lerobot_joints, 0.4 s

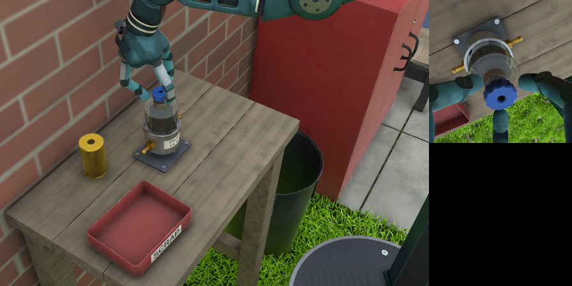R joints 9 51 42 6 -68 167, 633 -81 995, -26 -1 -97, -96 -6 26, 45, tips 0 -31 152, 27 16 152, -26 15 153. Torso joints 812. Camera 578 771 1676, -6 -72 -70, -100 3 5
{"j1.pos": 8.6, "j2.pos": 50.7, "j3.pos": 42.4, "j4.pos": 5.6, "j5.pos": -68.5, "j6.pos": 167.0, "grip.pos": 30, "thumb_x.pos": 0.0, "thumb_y.pos": -30.8, "thumb_z.pos": 152.2, "index_x.pos": 27.0, "index_y.pos": 15.6, "index_z.pos": 152.1, "middle_x.pos": -26.0, "middle_y.pos": 15.0, "middle_z.pos": 152.5, "t1.pos": 812.2}

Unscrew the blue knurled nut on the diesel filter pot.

{"j1.pos": 8.5, "j2.pos": 50.6, "j3.pos": 42.6, "j4.pos": 5.9, "j5.pos": -68.6, "j6.pos": 165.9, "grip.pos": 25, "thumb_x.pos": 0.0, "thumb_y.pos": -26.8, "thumb_z.pos": 152.2, "index_x.pos": 23.0, "index_y.pos": 13.6, "index_z.pos": 152.1, "middle_x.pos": -22.1, "middle_y.pos": 12.0, "middle_z.pos": 152.5, "t1.pos": 812.2}
